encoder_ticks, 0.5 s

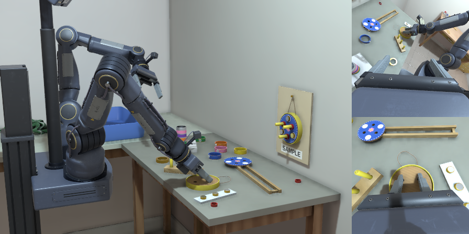R joints 67 25 42 127 17 -13 116, 457 -352 27, 69 4 -72, 5 -100 0, 40. L joints -15 3 -3 107 36 65 120, 371 37 289, 2 -80 -60, -86 -33 40, 110. Torso joints 435. Base. Camera -172 -1765 579, 34 92 -21, 94 -35 -1
2816,2335,2528,3499,2239,1902,3371,40,1876,2087,2017,3268,2456,2787,3408,110,435,0,0,2048

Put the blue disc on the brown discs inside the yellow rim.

2740,2269,2486,3491,2308,1942,3375,40,1876,2087,2016,3268,2456,2787,3408,110,435,0,0,2048
